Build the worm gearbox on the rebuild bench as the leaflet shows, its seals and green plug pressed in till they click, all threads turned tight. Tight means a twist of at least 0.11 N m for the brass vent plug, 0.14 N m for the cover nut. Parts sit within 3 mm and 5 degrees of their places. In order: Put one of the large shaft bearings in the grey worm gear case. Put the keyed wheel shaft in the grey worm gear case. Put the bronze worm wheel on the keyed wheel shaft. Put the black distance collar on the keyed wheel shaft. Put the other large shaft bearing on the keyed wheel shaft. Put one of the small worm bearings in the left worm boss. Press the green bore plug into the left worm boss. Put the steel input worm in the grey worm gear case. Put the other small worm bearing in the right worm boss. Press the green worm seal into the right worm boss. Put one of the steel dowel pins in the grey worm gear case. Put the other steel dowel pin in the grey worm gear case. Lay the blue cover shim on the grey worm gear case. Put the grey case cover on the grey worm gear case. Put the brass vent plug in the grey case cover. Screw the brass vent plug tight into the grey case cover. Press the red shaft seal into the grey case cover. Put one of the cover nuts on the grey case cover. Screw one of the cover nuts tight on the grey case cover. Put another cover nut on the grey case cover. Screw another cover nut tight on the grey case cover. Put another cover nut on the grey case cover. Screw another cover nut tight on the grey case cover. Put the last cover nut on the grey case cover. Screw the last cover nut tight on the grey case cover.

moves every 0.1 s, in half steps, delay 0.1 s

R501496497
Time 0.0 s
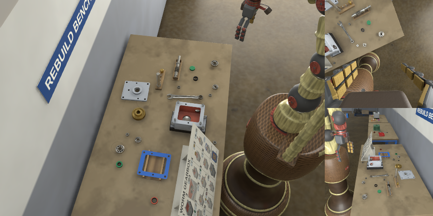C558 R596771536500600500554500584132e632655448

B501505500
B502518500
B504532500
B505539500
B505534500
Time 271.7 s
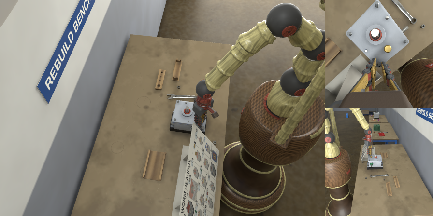C558 R536826436500600500583500556016e595670443

R502502499500618500500
R502502499501618502500
R502502499501620502500
R500502500500620500500
R500502500498620501500
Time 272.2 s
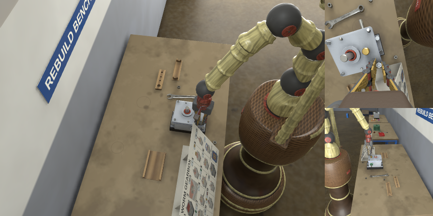C558 R536826436500600500586500450016e594670443

R500502500501610502500
R500502500501568502500
R500502500499526503500
hold
hold
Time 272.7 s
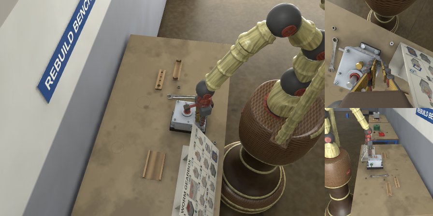C558 R536826436500600500528500404016e594670443

R500502500500498500510
R500502500500498500509
hold
hold
hold
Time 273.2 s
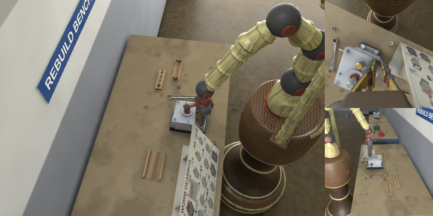C558 R536826436501600500528500404017e594670443

hold
R504496500501492502500
R504496500501452502500
R504494500500408500500
R504494503500388500500
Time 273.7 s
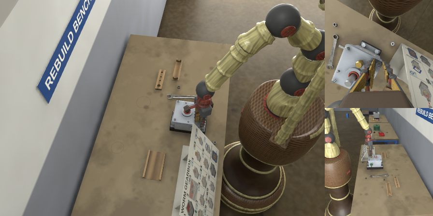C558 R535827436500600501542501409025e594670442

R504496503500384500500
R503498501500384500500
R503496501500384500500
R503496501500384500500
R504496500500384500500
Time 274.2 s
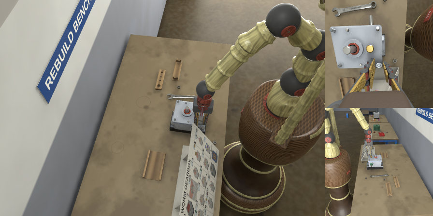C558 R536827436500600500600500494025e595670443

R503498501500384500500
R503498501500384500500
R503496501500386500500
R503496501500386500500
R503496501500384500500
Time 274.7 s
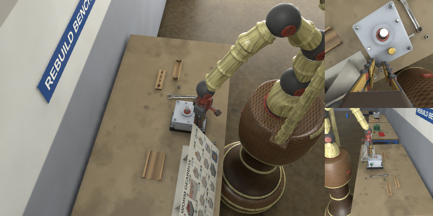C558 R536827436500600500552500586025e595670443

R503498501500384500500
R503498501500384500500
R503498501500384500500
R503496501500384500500
R503496501501384502500
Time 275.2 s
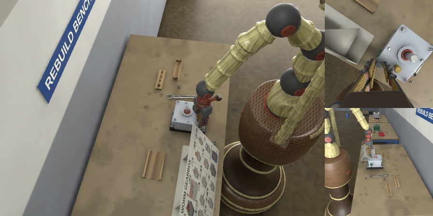C558 R536827436500600500448500585025e594670443

R504496500501384502500
R504498500500384500500
R502496499500384500500
R501496502500384500500
R503496501500384500500
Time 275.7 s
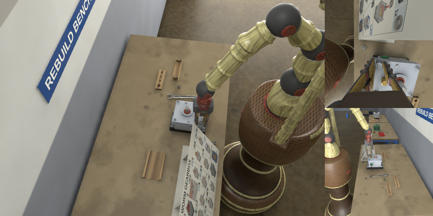C558 R536827436500600500400500493025e594670443

R504498500500392500475
R504498500500434500500
R503498501500476500500
hold
R503496501
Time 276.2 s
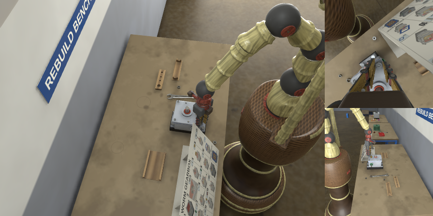C558 R536827436501600500431500428026e594670443

hold
hold
hold
hold
hold
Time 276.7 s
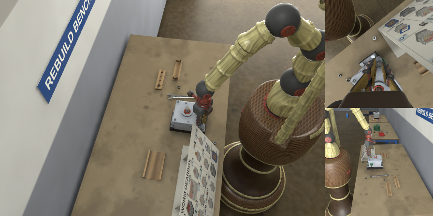C558 R536827436501600500431500428017e594670443

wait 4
R504496500
hold
hold
R504494500500548500500
R504494500500596500500
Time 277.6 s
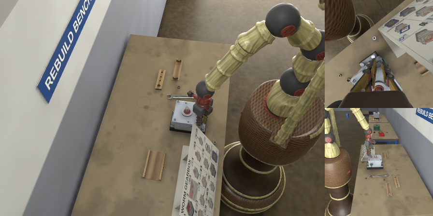C558 R536827436500600500428500431016e594670443

R504494500498616501500
R504494500500618500500
R504494500500616500500
R504494500500616500500
R504494498500618500500
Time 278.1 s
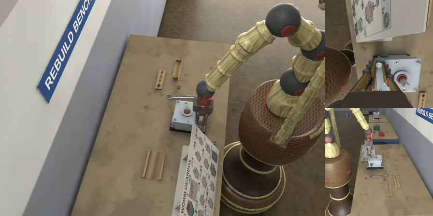C558 R536827436500600500404500529016e595670443

R504494498500618500500
R504494498498616501500
R503494501500616500500
R503494501500618500500
R503494501500616500500
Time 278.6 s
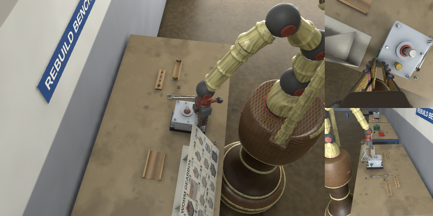C558 R536827436500600500482500598016e594670443

R503494501500616500500
R503494501500616500500
R503494501500616500500
R503494501500614500500
R503494501501614502500
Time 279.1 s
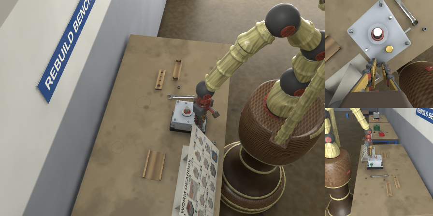C558 R536827436500600500579500561016e594670443

R504494503501616502500
R504494503500616500500
R504494503500616500500
R504494503500616500500
R504492503500616500500
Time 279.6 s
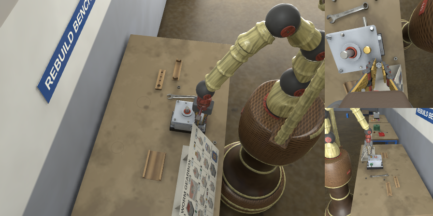C558 R536827436500600500591500459016e594670443

R505492502500614500500
R505492502500606500500
R505492502500568500500
hold
hold
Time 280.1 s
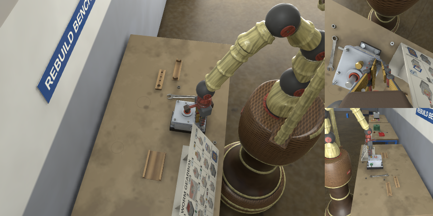C558 R536827436500600500530500405016e595670443

hold
R505492502500500500510
R505492502500500500509
hold
hold
hold
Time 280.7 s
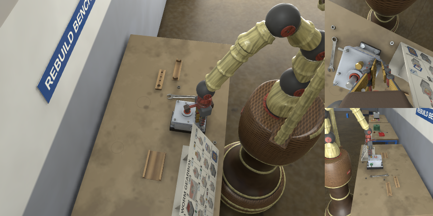C558 R536827436500600500529500404018e595670443

hold
hold
hold
R502498499500472500500
R503498501500426500500
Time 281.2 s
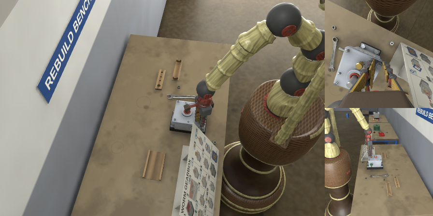C558 R536827436500600500532500405026e595670443

R503496501500396500500
R504496500500386500500
R504496500500384500500
R503498501500384500500
R503498501500384500500
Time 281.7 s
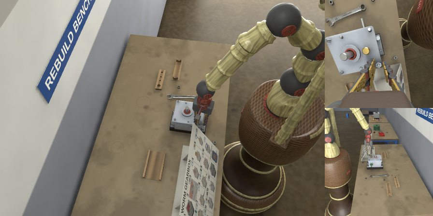C558 R536826436500600500597500474025e595670443

R503496501500384500500
R503496501500384500500
R503496501500384500500
R503498501500384500500
R503498501500386500500
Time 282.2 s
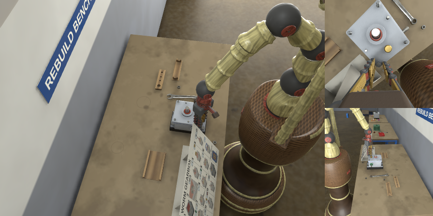C558 R536826436500600500567500574025e594670443

R503496501500386500500
R503496501500384500500
R504496500500384500500
R504498500500384500500
R503498501500384500500
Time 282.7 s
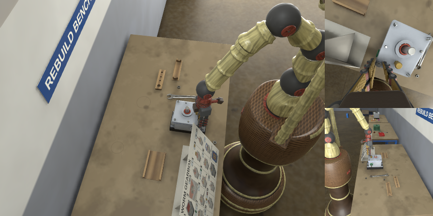C558 R536827436500600500466500594025e594670443

R503496501500384500500
R503496501500384500500
R503496501500384500500
R503498501498384501500
R503498501498384501500
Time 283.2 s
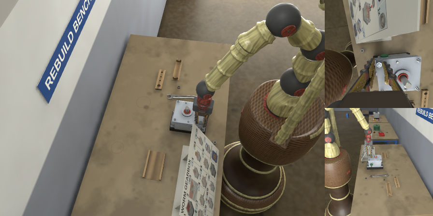C558 R536826436500600500401500513025e594670443

R503496501501384502500
R503496501501384502500
R504496500500410500475
R503498501500458500500
hold
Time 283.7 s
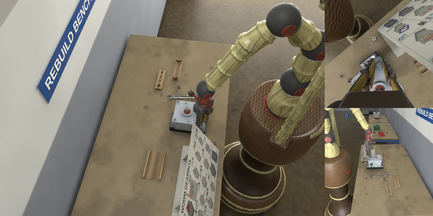C558 R536827436500600500431500427026e595670443

R503496501500500500500
hold
hold
hold
hold
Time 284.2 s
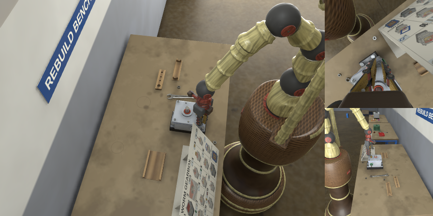C558 R536827436500600500432500427017e594670443

hold
hold
hold
hold
R504496500500548500500
R504496500500596500500
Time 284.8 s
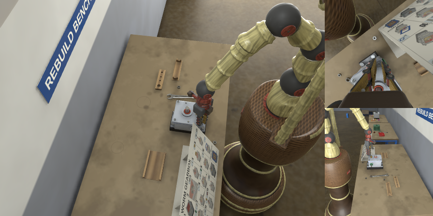C558 R536827436500600500432500427016e595670443

R504496500500614500500
R504496500500616500500
R504496500500616500500
R504496500500616500500
R503496501500616500500
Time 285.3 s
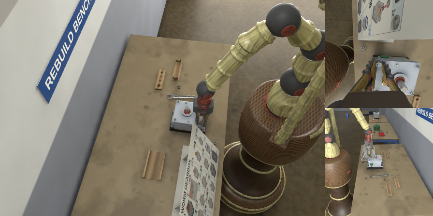C558 R536827436500600500402500518016e595670443

R503496501498616501500
R503496501498616501500
R503496501498616501500
R503496501500616500500
R503496501500616500500
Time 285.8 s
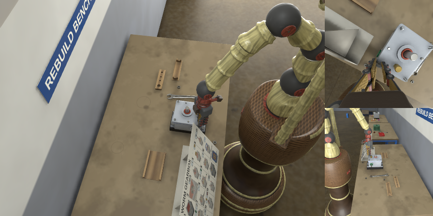C558 R536827436500600500470500596016e595670443

R503496501498616501500
R503494501498616501500
R504494500498616501500
R504494500498616501500
R504494500500616500500
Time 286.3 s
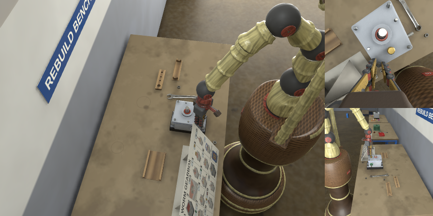C558 R536827436500600500571500570016e595670443

R504494500500616500500
R504494500498616501500
R504494500498616501500
R504494500500616500500
R504494500500616500500
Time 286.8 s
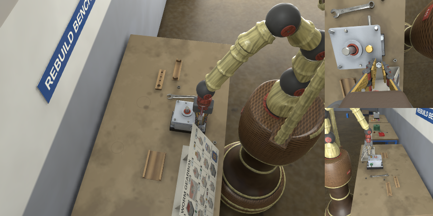C558 R536827436500600500595500469016e595670443

R504494500500616500500
R504494500500608500500
R504494500500568500500
R504494500498526501500
hold
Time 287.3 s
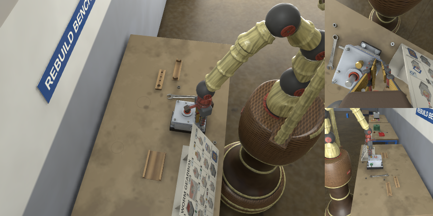C558 R536827436500600501531501405016e594670443

hold
R504494500500498500510
R504494500500498500509
hold
hold
hold
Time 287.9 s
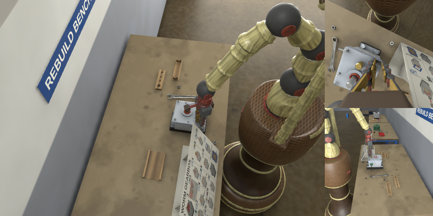C558 R536827436500600500529500404020e595670443

hold
R501498502500492500500
R501496502500452500500
R503496501500408500500
R504496500500388500500
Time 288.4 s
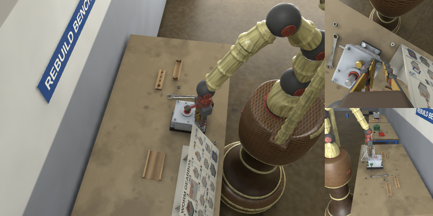C558 R536827436500600500543500410025e595670443

R504498500500384500500
R503498501500384500500
R503496501500384500500
R503496501500384500500
R503496501500384500500
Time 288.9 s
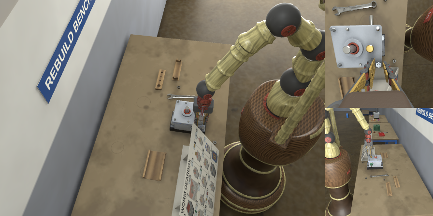C558 R536827436500600500600500495025e595670443

R503498501500384500500
R503498501500384500500
R503498501500384500500
R503496501500384500500
R503496501500384500500
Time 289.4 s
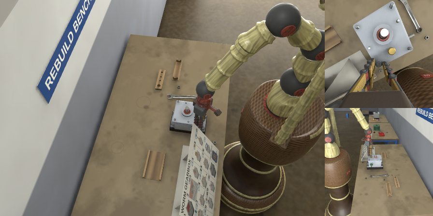C558 R536827436500600500550500587025e594670443

R504496500500386500500
R504496500500386500500
R503496501500384500500
R503498501498384501500
R503498501498384501500
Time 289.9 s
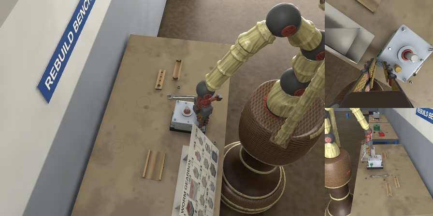C558 R536826436500600500447500585025e594670443

R503496501501384502500
R503496501501384502500
R503498501500384500500
R503498501500384500500
R499496503501384502500
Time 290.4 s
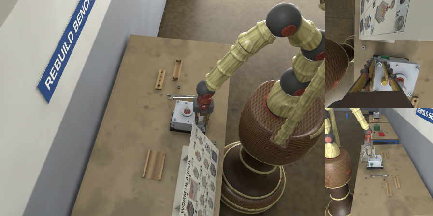C558 R536827436500600500400500492026e594670443

R498496505501392502475
R500496504500432500500
hold
hold
hold
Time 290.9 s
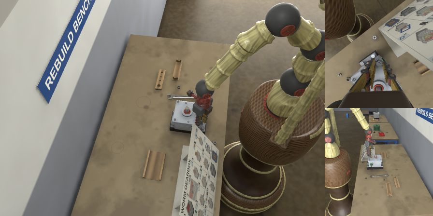C558 R535827437500600500432500427020e594670443

hold
hold
hold
hold
hold
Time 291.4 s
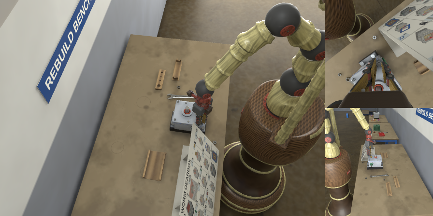C558 R535827437500600500432500427016e594670443

R505496502500546500500
R507496501500592500500
R507496501500610500500
R507496501500612500500
R507496501500612500500
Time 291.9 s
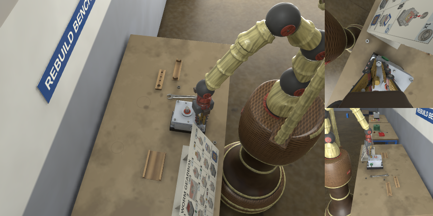C558 R535827437500600500404500473016e595670443

R506496499500610500500
R506496499500610500500
R505496497498612501500
R505496497498612501500
R505496497497612499500
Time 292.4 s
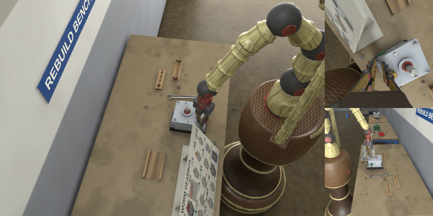C558 R536827437500600501428499570016e595669443

R504496498497612499500
R503496496500610500500
R503496496500610500500
R501496497498612501500
R501496497498612501500
